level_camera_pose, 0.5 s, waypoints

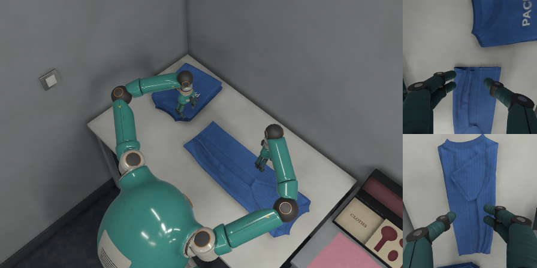R 281 1542 880, 1 100 -1, -75 0 -67, 50, tips 0 -34 146, 12 33 147, -12 33 147. L -75 1586 1204, 1 100 0, 75 0 66, 50, tips 0 34 145, 12 -33 147, -12 -33 147. Base. Camera 1801, 0 83 56, 100 0 0
R570886470501600499425500433050t500500500i500500500m500500500 L481897551501600500575500566050t500500500i500500500m500500500 B500500500

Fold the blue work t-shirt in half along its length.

Rm500499500 L481896551501600499575500566050 B508570439
